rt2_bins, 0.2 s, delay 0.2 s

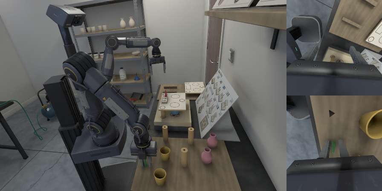R 264 -399 37, 0 0 -100, 95 -30 0, 25. L 489 254 237, -1 -10 -99, 100 -4 0, 90. Base. Camera 249 -915 644, 7 89 -45, 98 -14 -12

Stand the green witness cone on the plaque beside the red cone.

0 128 128 128 128 128 128 255 128 128 128 128 128 128 46 128 128 128
